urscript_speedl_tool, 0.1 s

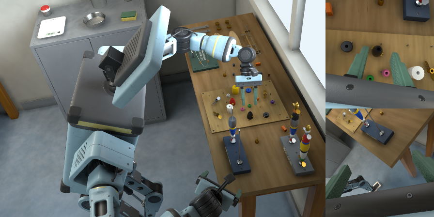R 36 1055 695, 28 60 75, 82 26 -51, 110. L 207 1185 1188, -4 78 -62, -100 0 6, 40. Base. Camera 2126, -11 70 71, 99 15 0

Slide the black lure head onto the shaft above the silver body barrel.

speedl(in_tool([0.000, 0.000, 0.000, 0.00, 0.00, 0.00]), a=5) # right
rq_move(0) # right
speedl(in_tool([-0.006, -0.010, 0.125, 0.03, -0.04, 0.05]), a=5) # left
rq_move(170) # left
set_base([0.000, 0.000, 0.00])
